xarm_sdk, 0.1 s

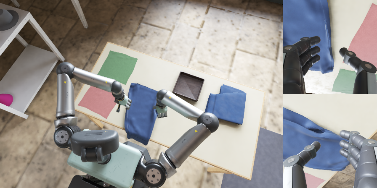R 476 -145 155, 0 0 -100, -84 -54 0, 41, tips 0 -30 145, 23 29 147, 0 29 147, -23 29 147. L 424 123 156, 0 -3 -100, -10 99 -3, 41, tips 0 30 145, 23 -28 146, 0 -28 146, -23 -29 147. Base. Camera 80 -203 1443, 34 17 -93, 37 -93 -3
right.set_servo_cartesian([475.7, -144.8, 154.9, -180.0, -0.2, -57.1])
right.set_gripper_position(273)
right.move_thumb(0.0, -29.5, 145.0)
right.move_index(23.0, 28.8, 146.7)
right.move_middle(0.0, 28.7, 146.5)
right.move_ring(-23.0, 28.8, 146.9)
left.set_servo_cartesian([424.2, 123.1, 155.9, -178.2, 0.1, -174.3])
left.set_gripper_position(274)
left.move_thumb(0.0, 29.9, 145.1)
left.move_index(23.0, -28.1, 146.1)
left.move_middle(0.0, -28.5, 146.2)
left.move_ring(-23.0, -28.5, 146.5)
base.move(0.0, 0.0, 0.0)

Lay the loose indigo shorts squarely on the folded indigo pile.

right.set_servo_cartesian([474.2, -143.7, 153.1, -180.0, -0.2, -66.3])
right.set_gripper_position(277)
right.move_thumb(0.0, -30.0, 145.1)
right.move_index(23.0, 28.5, 147.3)
right.move_middle(0.0, 29.2, 146.5)
right.move_ring(-23.0, 27.8, 146.1)
left.set_servo_cartesian([426.4, 122.8, 153.1, -177.9, 0.0, -174.3])
left.move_thumb(0.0, 30.3, 145.2)
left.move_middle(0.0, -28.6, 146.2)
left.move_ring(-23.0, -28.9, 147.0)
base.move(0.0, 0.1, 0.0)
